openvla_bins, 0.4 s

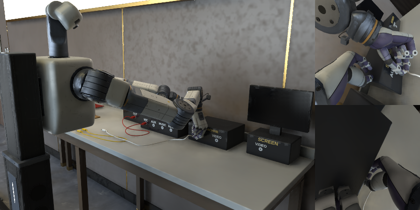R 198 154 1465, -32 76 57, 56 63 -54, 4, tips 13 38 123, 24 58 126, 6 58 125, -10 42 56, -22 42 51. L 207 68 1520, 43 83 35, -90 36 26, 11, tips 15 -34 124, 24 -60 126, 6 -60 125, -10 -40 66, -22 -39 60. Base. Camera 1326, 0 -97 -22

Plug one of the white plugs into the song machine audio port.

127 129 125 128 128 128 0 126 125 130 129 129 129 128 131 129 128 128 128 128 128 128 128 128 128 128 128 128 62 128 128 128 128 128 128 128 128 128 128 128 128 128 128 128 128 128 128
